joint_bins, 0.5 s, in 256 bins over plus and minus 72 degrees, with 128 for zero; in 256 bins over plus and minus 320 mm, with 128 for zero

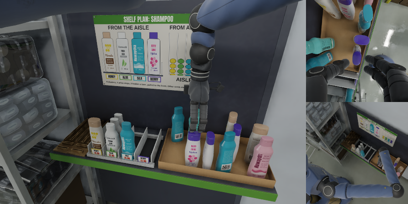R joints 108 58 -124 112 -70 2 -48, 666 -421 219, -1 0 -100, -99 -17 1, 38, tips 0 -31 176, 15 30 178, -15 29 178. Torso joints 906. Base. Camera 59 -416 605, 87 23 -45, 24 -97 -2

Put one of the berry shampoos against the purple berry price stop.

120 128 129 125 133 123 127 64 128 128 128 128 128 128 128 128 128 129 128 128 128
